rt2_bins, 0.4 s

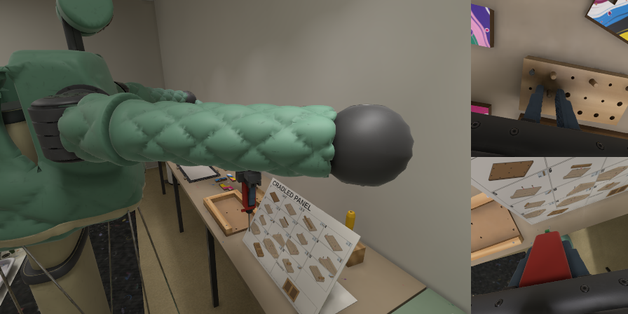R 526 -78 1048, -1 0 -100, 2 -100 0, 42. L 705 342 844, 0 0 -100, 15 -99 0, 20. Base. Camera 250 -824 1515, 27 89 -36, 95 -31 -3

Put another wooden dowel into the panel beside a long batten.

0 128 128 128 128 128 128 181 128 128 129 128 128 128 255 128 128 128
